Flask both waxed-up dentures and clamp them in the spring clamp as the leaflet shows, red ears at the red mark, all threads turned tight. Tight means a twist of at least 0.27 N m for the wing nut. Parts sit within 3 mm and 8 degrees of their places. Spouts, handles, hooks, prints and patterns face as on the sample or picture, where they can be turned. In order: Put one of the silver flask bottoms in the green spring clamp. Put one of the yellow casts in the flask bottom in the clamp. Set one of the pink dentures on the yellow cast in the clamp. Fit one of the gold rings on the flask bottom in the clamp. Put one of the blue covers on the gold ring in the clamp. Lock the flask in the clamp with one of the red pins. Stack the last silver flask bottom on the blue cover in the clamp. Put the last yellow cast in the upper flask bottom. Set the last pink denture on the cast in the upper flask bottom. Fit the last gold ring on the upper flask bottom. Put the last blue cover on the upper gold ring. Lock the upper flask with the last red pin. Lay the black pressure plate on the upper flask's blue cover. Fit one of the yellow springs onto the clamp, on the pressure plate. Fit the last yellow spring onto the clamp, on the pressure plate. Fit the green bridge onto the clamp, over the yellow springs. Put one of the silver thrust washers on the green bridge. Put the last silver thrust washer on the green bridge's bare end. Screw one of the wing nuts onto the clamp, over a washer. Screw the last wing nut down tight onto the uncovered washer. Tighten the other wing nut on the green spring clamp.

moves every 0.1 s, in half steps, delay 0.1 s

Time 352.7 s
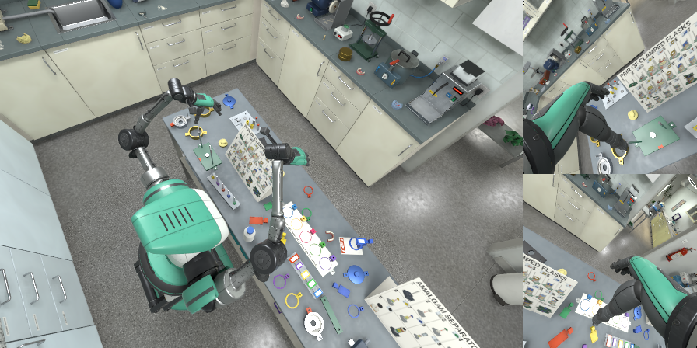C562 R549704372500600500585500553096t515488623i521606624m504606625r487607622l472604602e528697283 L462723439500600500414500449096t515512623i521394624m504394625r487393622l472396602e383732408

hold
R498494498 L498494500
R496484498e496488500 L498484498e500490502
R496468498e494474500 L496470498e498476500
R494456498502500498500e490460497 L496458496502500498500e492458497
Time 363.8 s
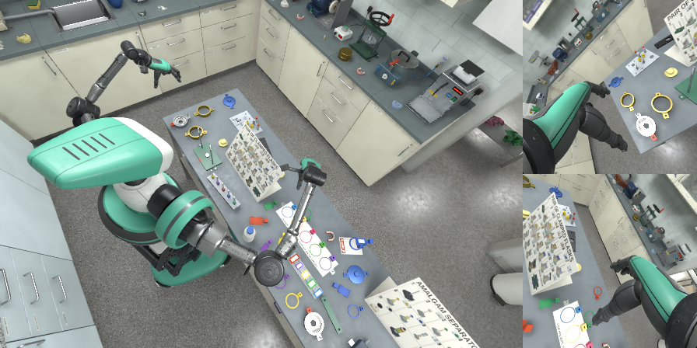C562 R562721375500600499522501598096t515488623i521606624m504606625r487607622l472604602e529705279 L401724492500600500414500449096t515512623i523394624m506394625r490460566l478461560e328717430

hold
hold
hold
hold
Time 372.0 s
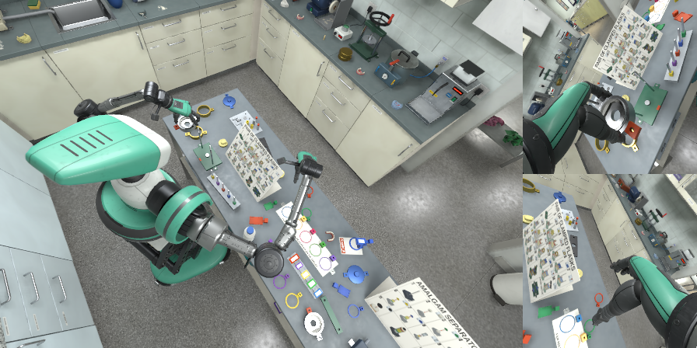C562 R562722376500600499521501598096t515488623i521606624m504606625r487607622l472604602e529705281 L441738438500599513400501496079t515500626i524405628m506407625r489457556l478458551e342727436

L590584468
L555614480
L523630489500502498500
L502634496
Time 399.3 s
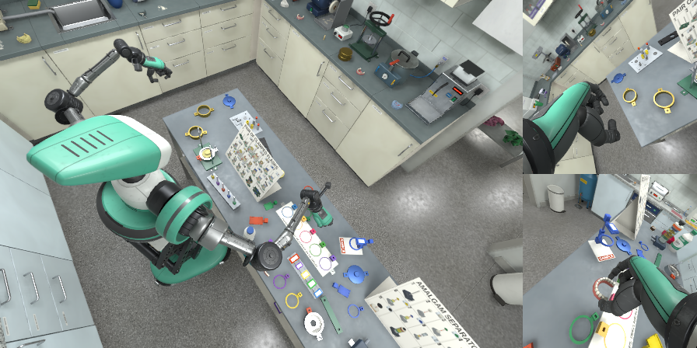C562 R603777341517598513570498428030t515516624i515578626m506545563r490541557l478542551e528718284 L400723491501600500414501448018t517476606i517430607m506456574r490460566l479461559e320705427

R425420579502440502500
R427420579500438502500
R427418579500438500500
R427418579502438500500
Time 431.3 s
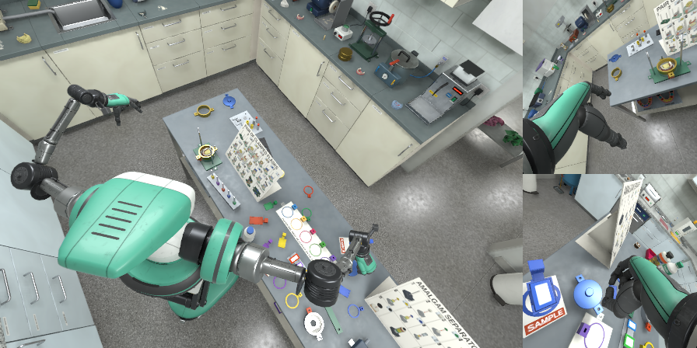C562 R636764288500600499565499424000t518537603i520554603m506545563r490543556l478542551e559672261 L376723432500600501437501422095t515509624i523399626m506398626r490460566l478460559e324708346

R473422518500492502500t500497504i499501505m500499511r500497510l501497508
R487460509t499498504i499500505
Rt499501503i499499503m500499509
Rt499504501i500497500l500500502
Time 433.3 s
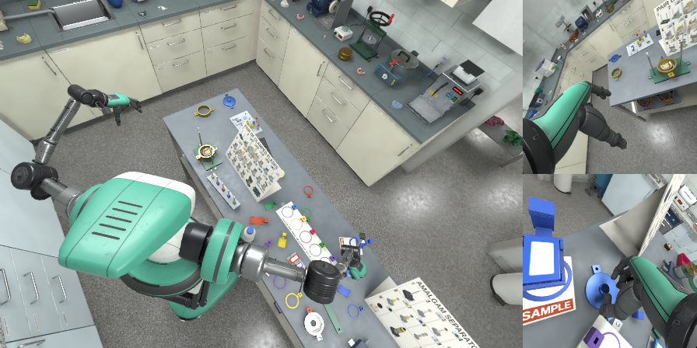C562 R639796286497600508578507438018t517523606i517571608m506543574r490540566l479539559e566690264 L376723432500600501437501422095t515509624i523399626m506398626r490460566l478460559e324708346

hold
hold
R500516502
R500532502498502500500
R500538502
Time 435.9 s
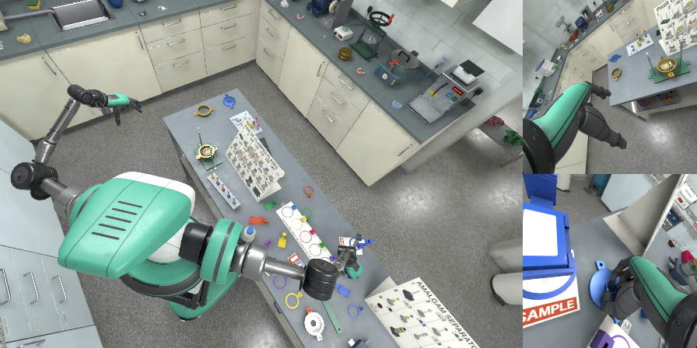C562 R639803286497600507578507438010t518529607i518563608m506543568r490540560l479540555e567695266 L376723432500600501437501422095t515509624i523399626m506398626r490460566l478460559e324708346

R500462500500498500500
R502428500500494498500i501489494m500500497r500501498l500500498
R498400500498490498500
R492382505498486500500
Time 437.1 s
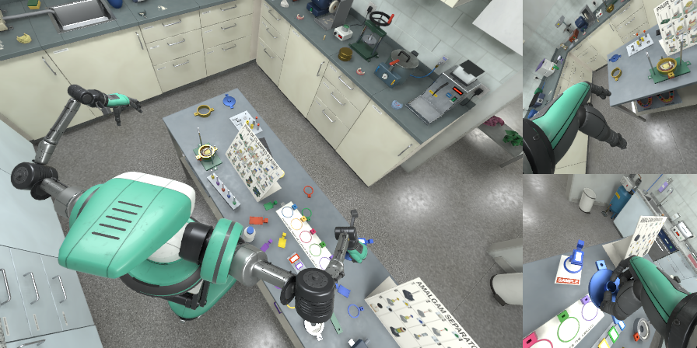C562 R619753301499600502592502461010t518529607i518563608m506545563r490543556l478541551e548658254 L376723432500600501437500422095t515509624i523399626m506398626r490460566l478460559e324708346

R449456539500490502500
R464468526500492502500
R479478517e493500490
R489488509500496500500e499506490
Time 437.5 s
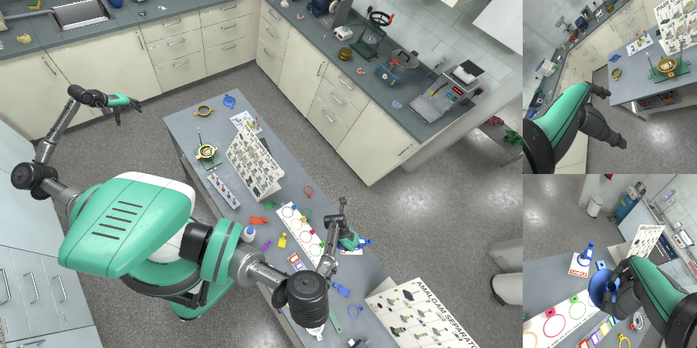C562 R609745308498600501594502467010t518529607i518563608m506545563r490543556l478541551e544655252 L376723432500600501437501422095t515509624i523399626m506398626r490460566l478460559e324708346

hold
hold
hold
hold
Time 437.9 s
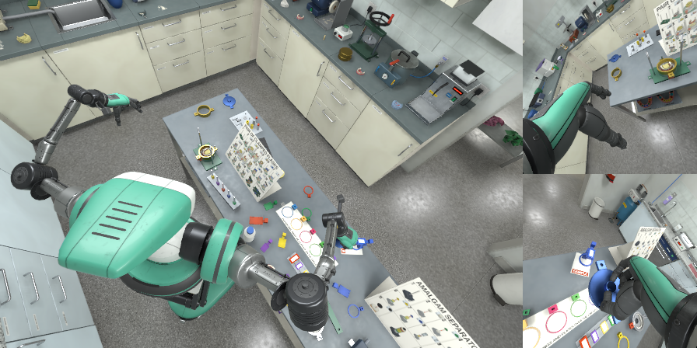C562 R609744309498600501595502468010t518529607i518563608m506545563r490543556l478541551e544656252 L376723432500600501437501422095t515509624i523399626m506398626r490460566l478460559e324707346

B501503500
B504508500
B507515500
B509521500
B511527500
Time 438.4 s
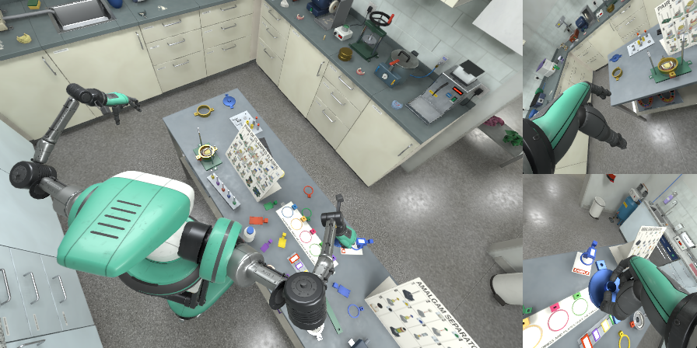C562 R607745310498600502595502468010t518529607i518563608m506545563r490543556l478541551e542656254 L374722434500600501437501422095t515509624i523399626m506398626r490460566l478460559e321707348

B514532500
R496496500 B517537500
B519542499
B521547499
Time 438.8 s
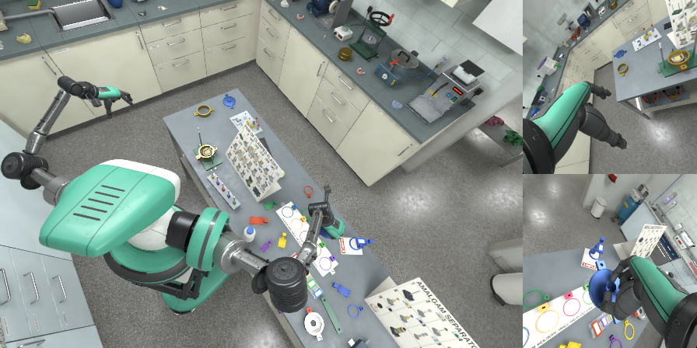C562 R594744321498600501595502468010t518529607i518563608m506545563r490543556l478541551e527656266 L361723444500600501437501422095t515509624i523399626m506398626r490460566l478460559e307707360

B523552500
B525556500
B526559500
B528562499
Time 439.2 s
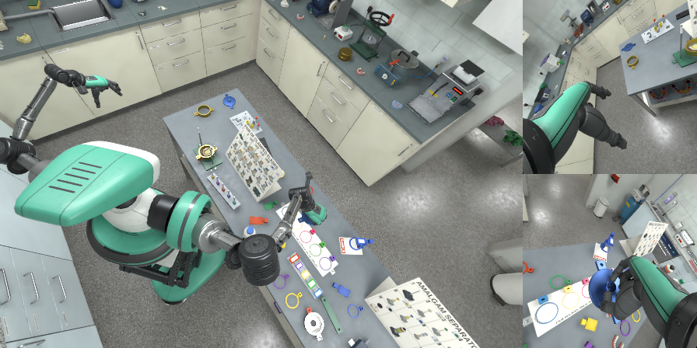C562 R575744336498600501595502468010t518529607i518563608m506545563r490543556l478541551e508656281 L343723460500600501437501422095t515509624i523399626m506398626r490460566l478460559e287707376

B529565500
B530567500
B530569500
B531570499
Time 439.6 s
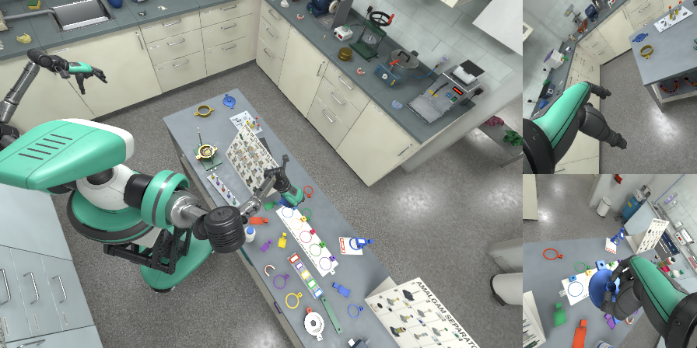C562 R552744355498600501595502468010t518529607i518563608m506545563r490543556l478541551e484656300 L320723479500600501437501422095t515509624i523399626m506398626r490460566l478460559e264707395

B531570499
B531570500
B531570500
B531569500
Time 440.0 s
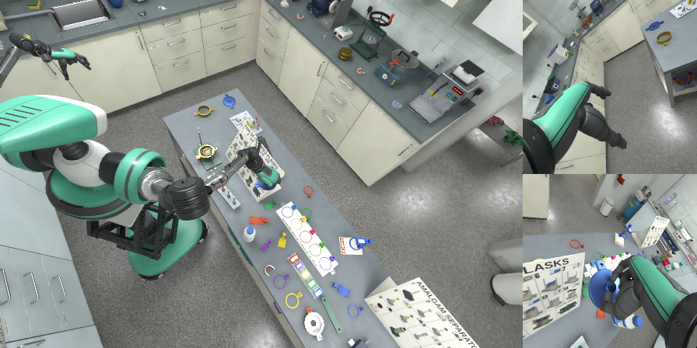C562 R527744375498600501595502468010t518529607i518563608m506545563r490543556l478541551e460656320 L295723499500600501437501422095t515509624i523399626m506398626r490460566l478460559e239707415

Rt499509495 B530567499
B529564500
B528562500
B526559500
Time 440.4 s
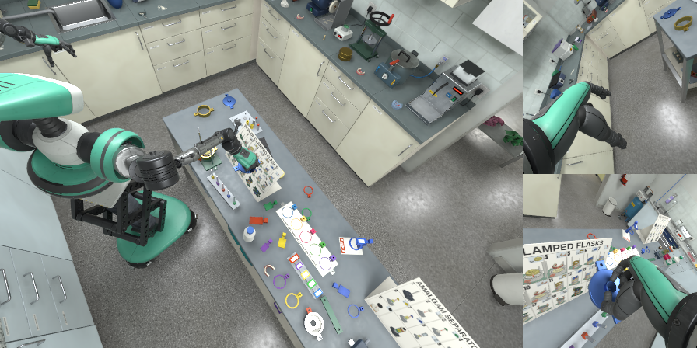C562 R504744394499600501595502468010t517529607i518564608m506545563r490543556l478541551e437656339 L272723518500600501437501422095t515509624i523399626m506398626r490460566l478460559e217708434

B524555499
B523551499
B521547500
B519542500
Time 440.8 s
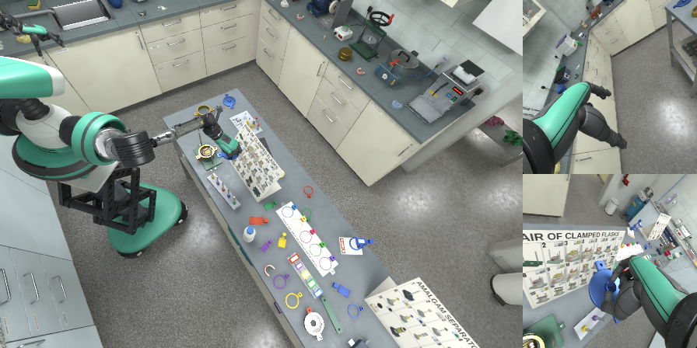C562 R487744408499600501595502467010t517529607i518564608m506545563r490543556l478541551e423656351 L255723532500600501437501422095t515509624i523399626m506398626r490460566l478460559e203708446

B516537500
B514532500
B511526500
B509520500
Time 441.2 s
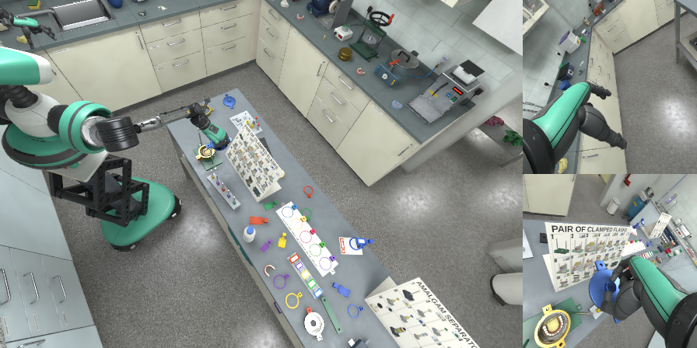C562 R473744419499600501595502467010t517529607i518564608m506545563r490543556l478541551e409656362 L242723544500600500437500422095t515509624i523399626m506398626r490460566l478460559e189708457

B506514500
B504508500
hold
hold
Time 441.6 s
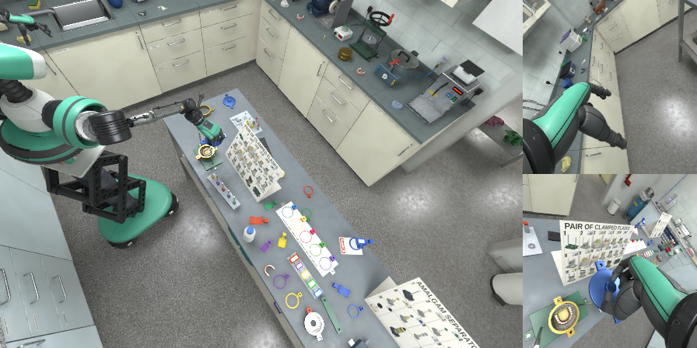C562 R468744424499600501595502467010t517529607i518564608m506545563r490543556l478541551e404656366 L236723548500600500437501422095t515509624i523399626m506398626r490460566l478460559e184708462

hold
hold
hold
hold
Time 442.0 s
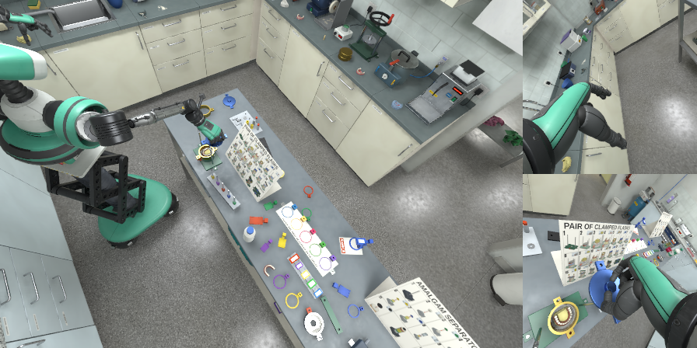C562 R469744423498600501595502467010t517529607i518564608m506545563r490543556l478541551e404656366 L237723548500600501437501422095t515509624i523399626m506398626r490460566l478460559e184707462

hold
hold
hold
R485498509500498500500
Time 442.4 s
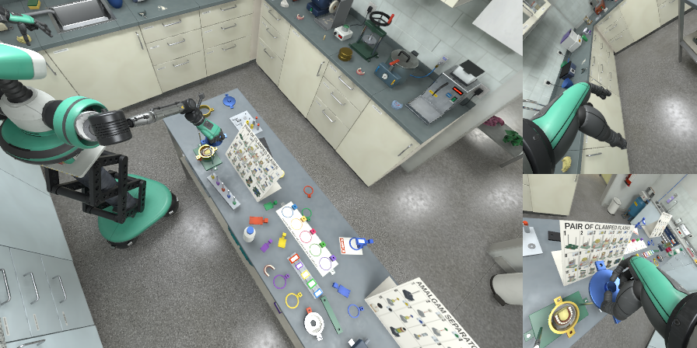C562 R468744423498600501595502467010t517529607i518564608m506545563r490543556l478541551e404656366 L236723548500600501437501422095t515509624i523399626m506398626r490460566l478460559e184707462

R467502522500496500500
R446516535498492500500
R435538542498488500500
R444572536498486500500
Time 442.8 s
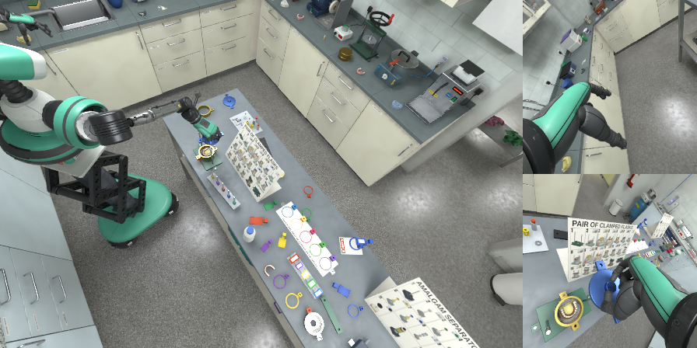C562 R461747428499600500596501471010t517529607i518564608m506545563r490543556l478541551e405656368 L236723548500600501437501422095t515509624i523399626m506398626r490460566l478460559e184707462

R464600526500486500500
R483612513500488500500
R494608504500490500500
R498590500500492500500
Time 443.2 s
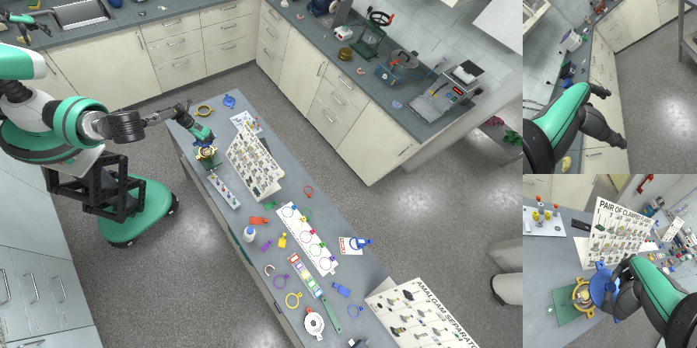C562 R454764433499600500598501479010t517529607i518564608m506545563r490543556l478541551e413662373 L236723548500600501437501422095t515509624i523399626m506398626r490460566l478460559e184707462

R500572498
R500548498500498498500
R500528498
R500512500
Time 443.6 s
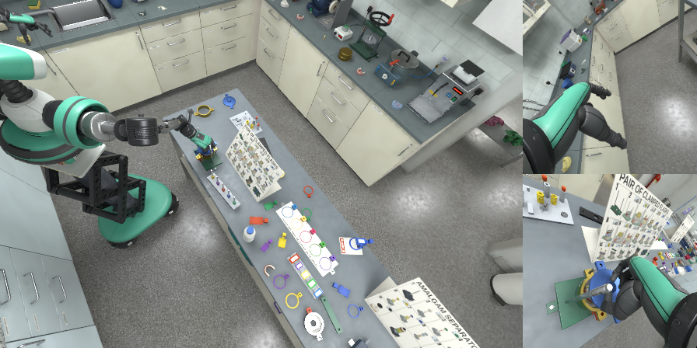C562 R454781433499600500599501483010t517529607i518564608m506545563r490543556l478541551e420673377 L236723548500600501437501422095t515509624i523399626m506398626r490460566l478460559e184707462

hold
hold
hold
hold
hold
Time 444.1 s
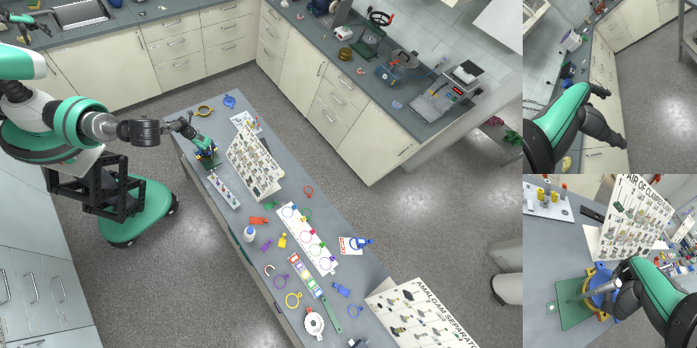C562 R454782433499600500599501483010t517529607i518564608m506545563r490543556l478541551e420673377 L236723548500600501437501422095t515509624i523399626m506398626r490460566l478460559e184707462

R500496500
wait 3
R498500500
R498504502502500498500
R498508504506498496500
R498508504506498496500
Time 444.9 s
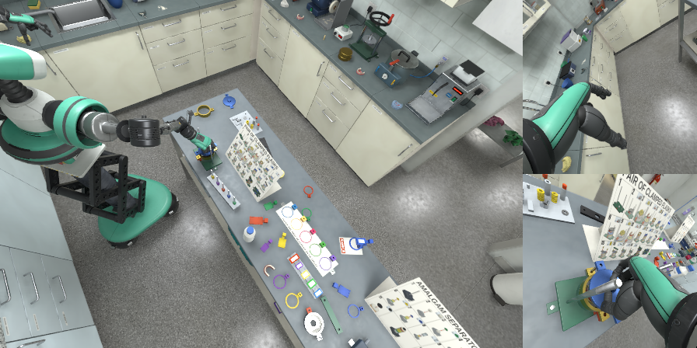C562 R454782433500600500599500483010t517529607i518564608m506545563r490543556l478541551e420674377 L236723548500600501437501422095t515509624i523399626m506398626r490460566l478460559e184707462

R498508502
R498510502
R498510500
R500510500
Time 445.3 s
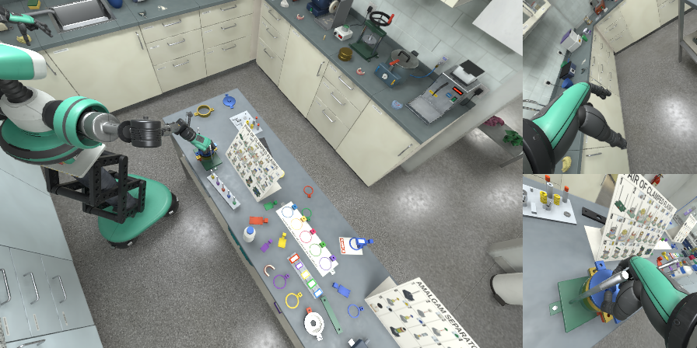C562 R453785434501600503599499484010t517529607i518564608m506545563r490543556l478541551e421676377 L236723548500600501437501422095t515509624i523399626m506398626r490460566l478460559e184708462

R500510500
R500510500
R500510500
hold
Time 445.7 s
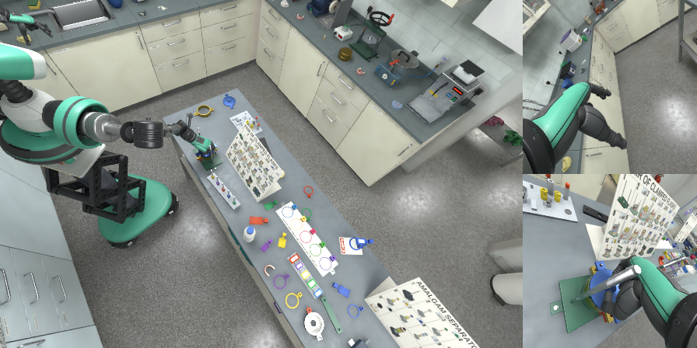C562 R454787434501600503599499484010t517529607i518564608m506545563r490543556l478541551e422677378 L236723548500600501437501422095t515509624i523399626m506398626r490460566l478460559e184707462

hold
hold
R500498500
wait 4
R498500498t499505498i501493497
Rt500501500i500499500
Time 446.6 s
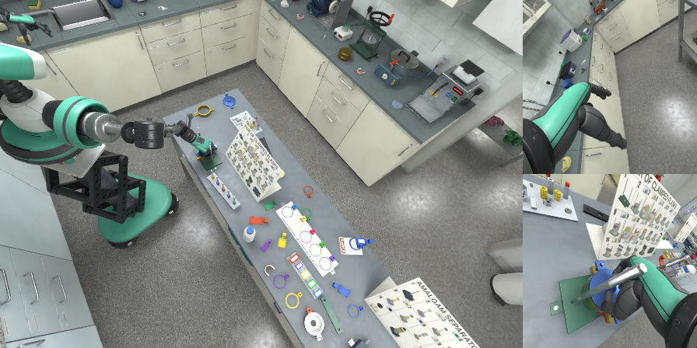C562 R454788434502600503599499484010t517529607i518564608m506545563r490543556l478541551e422678378 L236723548500600501437501422095t515509624i523399626m506398626r490460566l478460559e184707462

Rt500499500i500501500
R500500500t500498500i500502500
Rt500497500i500502500
Rt500497500i500503500
hold
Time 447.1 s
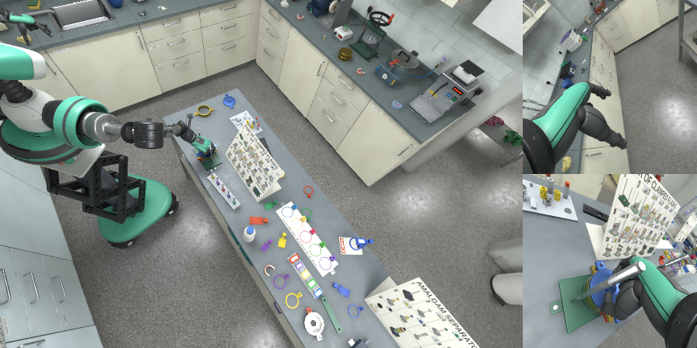C562 R454788434502600503599499484014t517526607i518566608m506545563r490543556l478541551e422678378 L236723548500600501437501422095t515509624i523399626m506398626r490460566l478460559e184707462

hold
Ri499502500
hold
R500490500 L498506504t500494500i500502499m500504499
R500470500 L495520512t500489500i500507499m500509499
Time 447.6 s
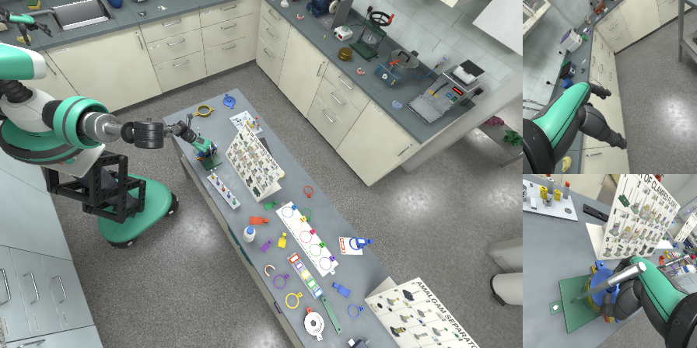C562 R454787434501600503599499484017t517525607i517569608m506545563r490543556l478541551e422677378 L236723548500600501437501422093t515507624i523400626m506399626r490460566l478460559e184708462

R500440500m500499503r500499502l500499502 L489542521t500488500i501507499m500511500
R498408500t500501500i500499500m500500506r500499504l500499503 L482568535t500489500i501505498m500513500
R496382504500498500500m500500506r500497505l501497504 L477588547t500487500i500507499m500512500
R493368510500492500500t500501499m500500506r500499506l501499505 L474600554t500487500i500512500m500512500
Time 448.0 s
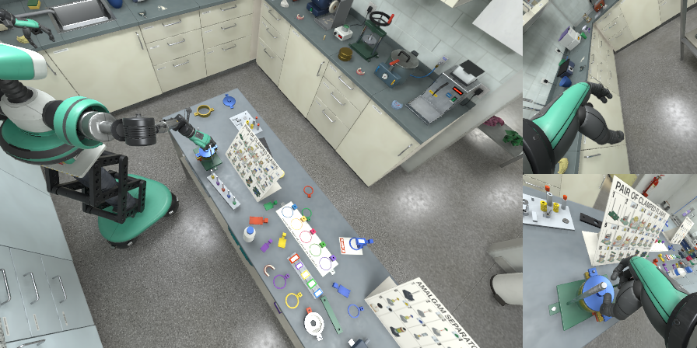C562 R453770434502600503599499484016t517525607i517569608m506545568r490541560l478540554e415665373 L233736555500600500437501422065t515492624i524410625m506415625r490460566l478460559e185713464

R488376525500476500500m500499505 L472606556t500488500i500513500m500512500
R479400551500454500500m500499504r500501503l500500503 L472608556t500490500i500512500m500512500
R471426574498436502500r500500502 L474604554t500491500i500512500m500512500
R469446584498428502500r500500502l500500502e495508480 L477598553t500492500i500512500m500505500
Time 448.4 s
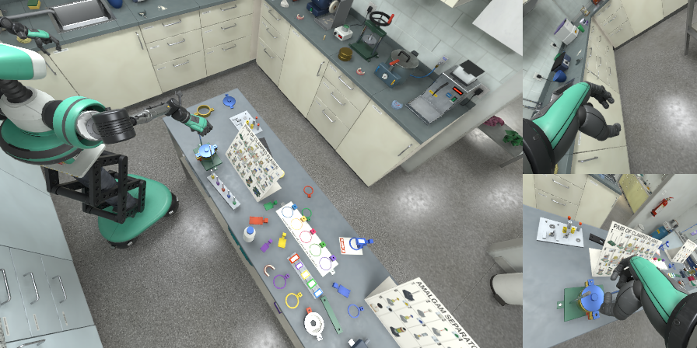C562 R450751441501600503600499507015t517526606i517568608m506544573r490541564l479539558e406656369 L228755565501600500437500422039t515479624i524424625m506428625r490460566l478460559e190721467

R468456586500426500500m500500501e507522482 L479588549t500497500i500505500m500504500
R466460586500424500500r500500501e514522493 L483572541t500497500i500504500m500502500
R466460586500424498500 L486554529t500497499m500503499
R466458586500424498500 L491536519t500499500m500501500
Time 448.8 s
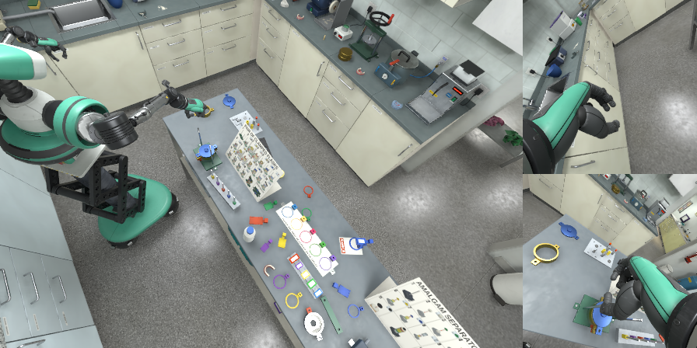C562 R443741459499600502582500557015t517526606i517568608m506543574r490540566l478539560e406659366 L224773574501600500437500422026t515474624i524433625m506433625r490460566l478460559e198729474

R464462586500424500500 L495522512t501495499i500502499m500502499
R466462586498424500500 Lt501489498i499505499m500505499r500499498l501500498
R466462586500426498500 Lt500501500i500500501m500500501r500500501l501500500
R467462582500428498500 L500498500500500500500i500498501m500498501r500500501
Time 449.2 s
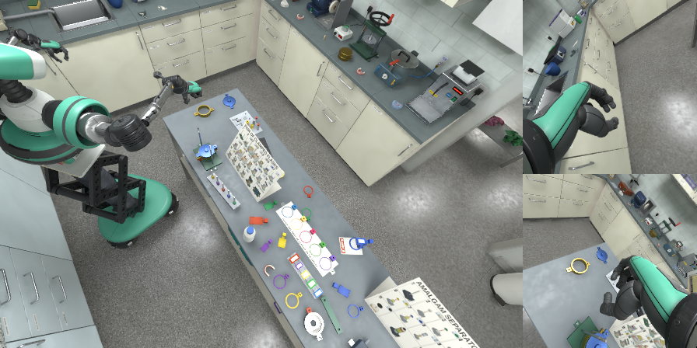C562 R436733476499600500542500591015t517526606i517568608m506544574r490540566l478539560e414666370 L223777576500600501437501422014t516466623i523437625m506437624r490460565l479460558e201730476

R469466574500434498500 Lt499506501
R476474559500448500500
R481480545500460500500
R488486531500472498500e526634566
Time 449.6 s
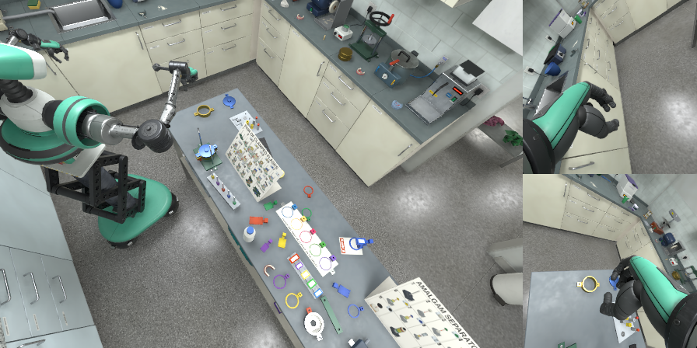C562 R429726491500600500497500600015t517526606i517568608m506544574r490540566l478539560e427691385 L223777576500600501437501422023t515472624i524434626m506434625r490460566l479460559e201730476

R493490522500480498500e512624569
R495492514500488500500e501580546
hold
R498500500
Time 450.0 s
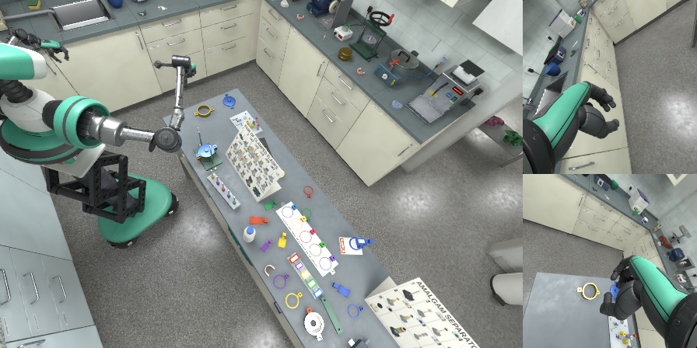C562 R428725494500600500488500599015t517526606i517568608m506544574r490540566l478539560e428709394 L223777576500600501437501422023t515472624i524434626m506434625r490460566l479460559e201730476

hold
hold
hold
B501498495
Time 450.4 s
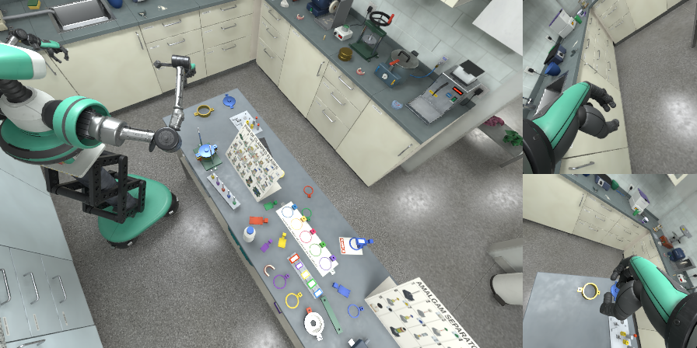C562 R428725494500600499488501599015t517526606i517568608m506544574r490540566l478539560e428709394 L223777576500600501437501422023t515472624i524434626m506434625r490460566l479460559e201730476

B502495485
B504491472
B505486460
B507482448
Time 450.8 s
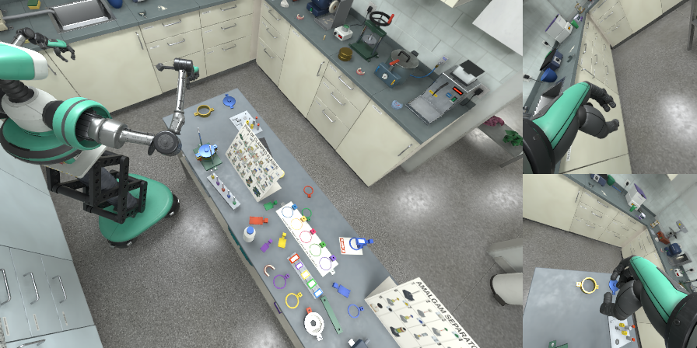C562 R437724486500600499495501600015t517526606i517568608m506544574r490540566l478539560e430709386 L238777582501600501432501427023t515472624i524434626m506434625r490460566l479460559e210730483

B508479438
B509476431
B509474425
B509473421
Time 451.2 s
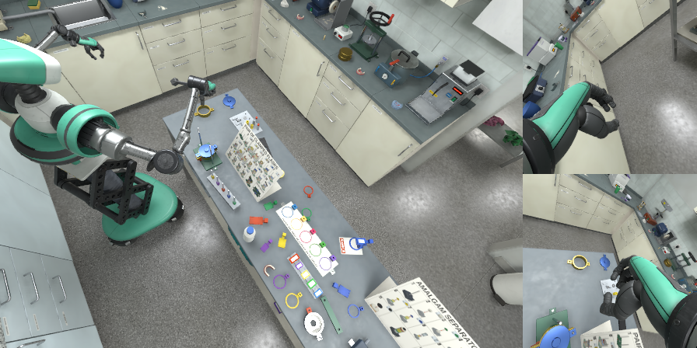C562 R457725463500600499511501599015t517526606i517568608m506544574r490540566l478539560e433709368 L277777590501600500421501439023t515472624i524434626m506434625r490460566l479460559e228730495

B509473419
B510472420
B510473423
B509475428
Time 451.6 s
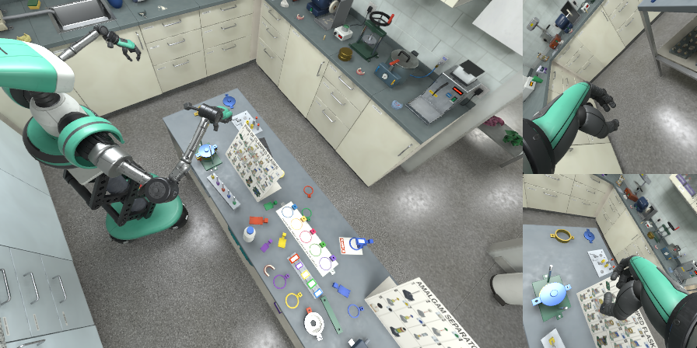C562 R477725425499600500534500594015t517526606i517568608m506544574r490540566l478539560e432709340 L331777591501600500409501459023t515472624i524434626m506434625r490460566l479460559e262730510

B508478435
B507481444
B506485454
L496500502 B504489466
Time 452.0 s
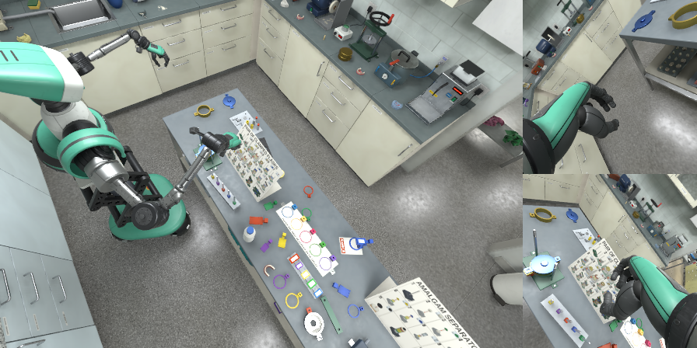C562 R487725391499600500551500586015t517526606i517568608m506544574r490540566l478539560e425709313 L376777582500600500403500477023t515472624i524434626m506434625r490460566l479460559e297730516

B503493479
B502497490
B503498491
B506497482
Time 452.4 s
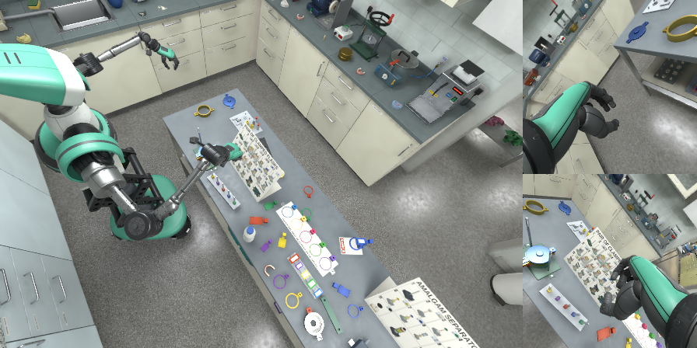C562 R488725384499600500555500584015t517526606i517568608m506544574r490540566l478539560e423709308 L385777579500600500402501481023t515472624i524434626m506434625r490460566l479460559e303730517

B510495469
B514493456
B518490445
B521488436
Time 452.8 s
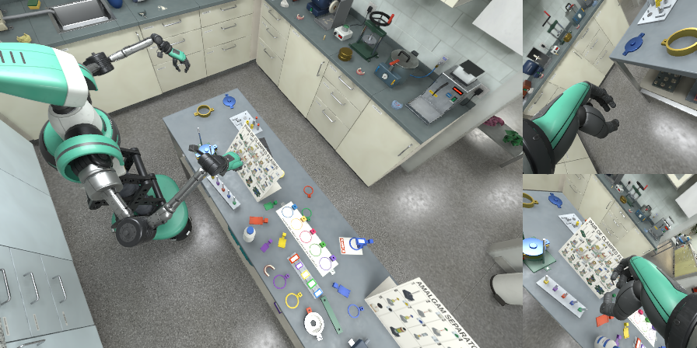C562 R491724367500600500565500576015t517526606i517568608m506544574r490540566l478539560e418709299 L412777573501600500400501493023t515472624i524434626m506434625r490460566l479460559e323730521

B523486429
B524485424
B525485420
B525485419
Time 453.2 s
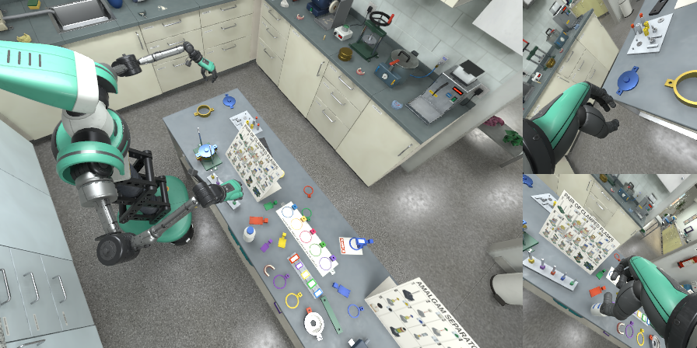C562 R492725339499600500578501563015t517526606i517568608m506544574r490540566l478539560e409709287 L452777556501600500401501512023t515472624i524434626m506434625r490460566l479460559e351730521

B525486421
B524486425
B522487431
B520488438
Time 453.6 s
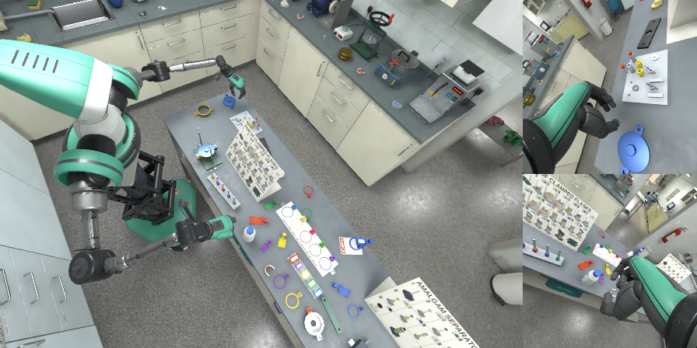C562 R486725306499600500590501544015t517526606i517568608m506544574r490540566l478539560e393709274 L496777527500600500406501534023t515472624i524434626m506434625r490460566l479460559e389730515

B517491448
B513493458
B509495471
B505497484
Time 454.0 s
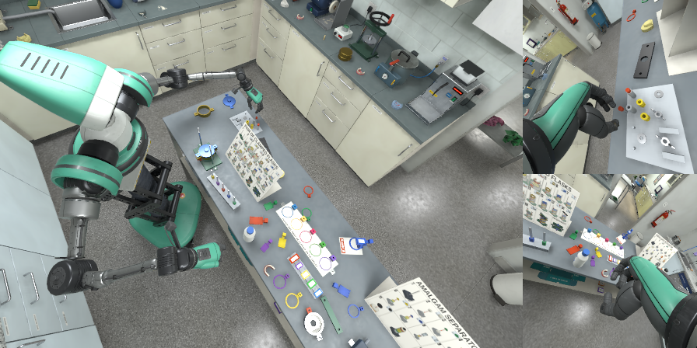C562 R479725286499600500595501531015t517526606i517568608m506544574r490540566l478539560e381709267 L519777503500600500412500547023t515472624i524434626m506434625r490460566l479460559e415730506

hold
hold
hold
hold
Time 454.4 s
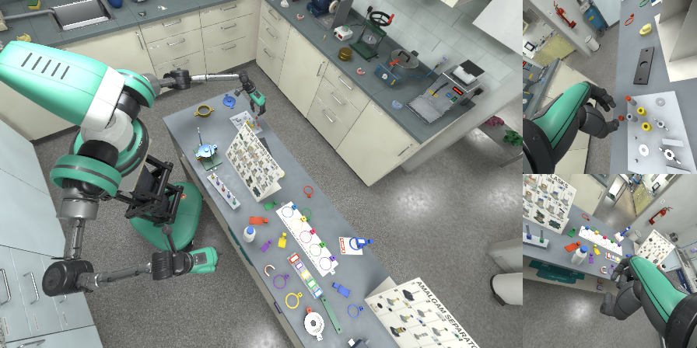C562 R477724284500600500596500530015t517526606i517568608m506544574r490540566l478539560e378709266 L521777500501600500412501548023t515472624i524434626m506434625r490460566l479460559e419730504

hold
hold
L504512502
L506522504
